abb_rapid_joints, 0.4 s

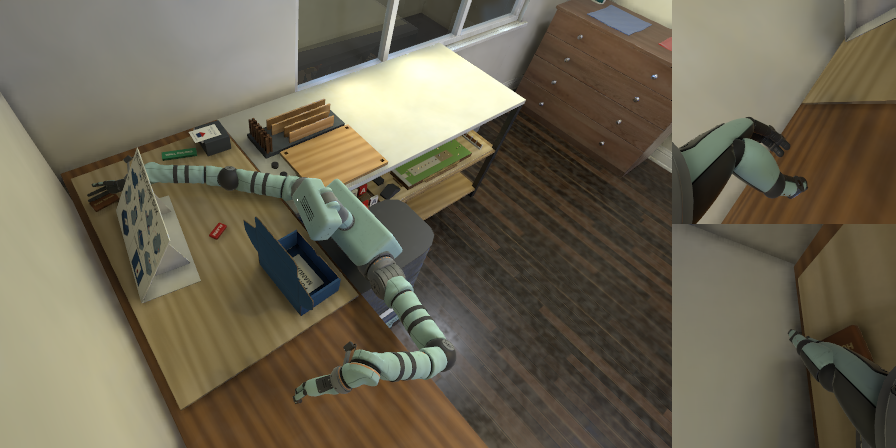R joints 92 73 -35 28 127 -31 94, 837 -613 906, 89 32 31, 45 -58 -68, 25, tips 46 87 63, 23 121 81, 4 129 86. L joints 32 103 28 97 127 -81 25, 600 397 932, 20 -7 -98, -92 34 -21, 40, tips 13 -13 105, 18 -66 105, 4 -65 105. Torso joints 16. Base. Camera 791 614 2050, -42 -45 -79, -80 59 9
T_ROB_R: MoveAbsJ [91.8,73.1,-35.2,28.0,127.4,-30.9,94.4], vmax, fine, tool0;
T_ROB_R: g_MoveTo 24.8;
T_ROB_R: Set_thumb [46.3,87.1,62.7];
T_ROB_R: Set_index [22.7,120.5,81.3];
T_ROB_R: Set_middle [3.7,128.5,85.6];
T_ROB_L: MoveAbsJ [32.3,103.2,28.3,97.1,127.0,-80.7,25.3], vmax, fine, tool0;
T_ROB_L: g_MoveTo 39.9;
T_ROB_L: Set_thumb [12.8,-13.0,104.7];
T_ROB_L: Set_index [17.8,-65.7,105.3];
T_ROB_L: Set_middle [3.6,-65.4,105.4];
Set_torso [15.7];
Set_base [0.0,0.0,0.0];

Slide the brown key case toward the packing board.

T_ROB_R: MoveAbsJ [92.9,71.5,-32.9,25.1,129.5,-32.7,94.0], vmax, fine, tool0;
T_ROB_R: g_MoveTo 25.4;
T_ROB_R: Set_thumb [47.1,87.1,62.9];
T_ROB_R: Set_index [22.7,120.5,81.4];
T_ROB_R: Set_middle [3.8,128.6,85.5];
T_ROB_L: MoveAbsJ [32.3,103.2,28.2,97.0,127.0,-80.6,25.3], vmax, fine, tool0;
T_ROB_L: g_MoveTo 40.1;
T_ROB_L: Set_thumb [12.9,-12.9,104.7];
T_ROB_L: Set_index [17.7,-65.2,105.3];
T_ROB_L: Set_middle [3.7,-65.8,105.7];
Set_base [0.1,0.0,0.0];
